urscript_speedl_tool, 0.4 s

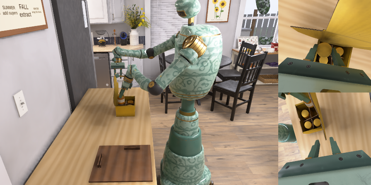R -188 505 1512, -2 93 -38, -100 -1 4, 34. L -151 568 1294, -45 90 0, -1 -1 100, 47. Base. Camera 1597, -1 39 92, 100 3 0

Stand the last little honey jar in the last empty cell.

speedl(in_tool([0.000, 0.000, 0.000, 0.00, 0.00, 0.00]), a=5) # right
rq_move(177) # right
speedl(in_tool([0.001, 0.043, 0.004, 0.00, -0.01, 0.04]), a=5) # left
rq_move(177) # left
set_base([0.000, 0.000, 0.000])
